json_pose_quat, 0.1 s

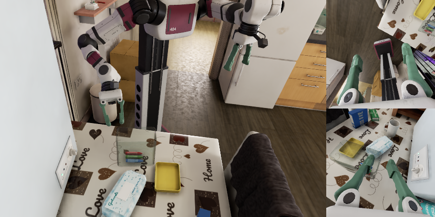R 366 -506 195, 80 -26 -55, -36 -93 -9, 32. L 527 -58 406, 0 0 -100, 0 -100 0, 100. Camera 942 -767 739, -60 52 -60, 60 80 9
{"right": {"position": [0.366, -0.506, 0.195], "rotation": [0.050, 0.860, -0.184, 0.473], "gripper": 0.032}, "left": {"position": [0.527, -0.058, 0.406], "rotation": [0.001, -1.000, 0.000, 0.001], "gripper": 0.100}}

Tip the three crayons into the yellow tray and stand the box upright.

{"right": {"position": [0.368, -0.513, 0.192], "rotation": [0.050, 0.863, -0.205, 0.458]}, "left": {"position": [0.526, -0.057, 0.407]}}
